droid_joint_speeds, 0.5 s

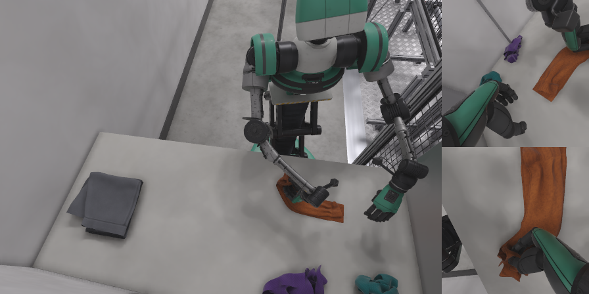R joints 65 11 -73 54 69 -110 15, 420 -102 879, -82 -39 -41, 36 18 -91, 0, tips 16 39 125, 20 53 126, 6 52 125, -12 47 122, -28 49 109. L joints 40 29 -26 88 51 -75 -16, 572 173 943, -1 1 -100, -77 63 1, 50, tips 15 -14 124, 21 -79 125, 4 -79 125, -13 -79 121, -28 -81 109. Torso joints 322. Base. Camera 818 -356 1950, -49 -4 -87, 5 100 -8

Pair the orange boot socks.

[0.08, 0.01, -0.13, -0.01, 0.14, 0.04, 0.02, 0.39, -0.011, -0.145, 0.043, 0.003, 0.105, 0.022, -0.002, 0.079, 0.012, -0.002, 0.074, 0.001, -0.001, 0.070, 0.002, 0.00, 0.00, 0.00, 0.00, 0.00, 0.00, 0.00, 0.48, 0.000, 0.000, 0.000, 0.000, 0.000, 0.000, 0.000, 0.000, 0.000, 0.000, 0.000, 0.000, 0.000, 0.000, 0.000, 0.000, 0.000, 0.000, 0.000]
